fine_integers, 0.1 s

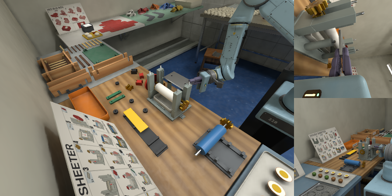R 347 -389 129, 94 -34 0, 0 0 100, 5. Base. Camera 816 -103 539, -41 -59 -70, -78 62 -6
34669,-38865,12936,13558,9481,9530,542,0,0,0

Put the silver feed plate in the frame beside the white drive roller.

35784,-38789,11963,13552,9407,9509,0,8,0,0
